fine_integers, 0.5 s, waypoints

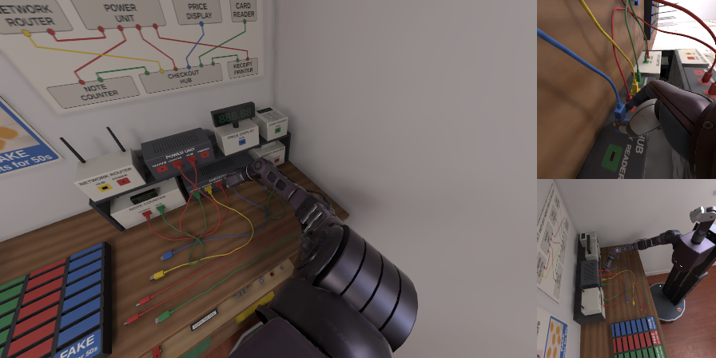R 565 -400 46, 65 -24 -72, 37 93 2, 8, tips 16 25 104, 13 54 106, 6 38 53, -9 36 47, -18 35 43. Base. Head -52 45. Camera 101 -67 622, 43 -56 -71, -79 -61 0
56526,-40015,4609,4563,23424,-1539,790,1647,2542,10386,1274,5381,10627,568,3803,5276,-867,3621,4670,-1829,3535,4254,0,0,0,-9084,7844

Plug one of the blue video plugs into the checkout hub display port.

57472,-40412,4638,4563,23425,-1543,0,1685,3620,10044,1435,4288,10321,565,3801,5284,-876,3633,4635,-1769,3466,4346,-2,-3,0,-9062,7845
